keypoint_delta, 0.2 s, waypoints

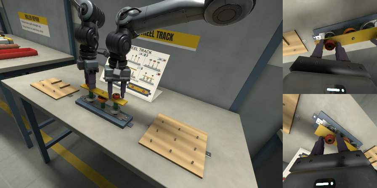R -68 287 472, 0 100 0, -95 0 -31, 41. L -201 289 545, 0 100 0, 60 0 -80, 41. Base. Camera 1255, 7 49 87, 99 -14 0

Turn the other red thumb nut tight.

R500500500485500525515500475 L501500500517499523481499479 B500500500
